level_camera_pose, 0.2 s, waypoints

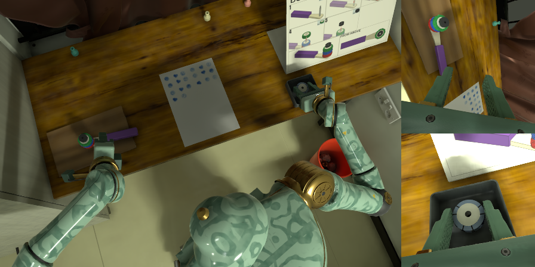R 373 1199 519, -25 65 72, 95 1 32, 45. L -274 965 246, -27 71 65, 15 -64 75, 45. Base. Camera 1223, 0 96 28, 100 0 0
R593800380475565572595501532045 L432741311473571565515436575045 B500500500

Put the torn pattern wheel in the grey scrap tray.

R593800380475565572595501532034
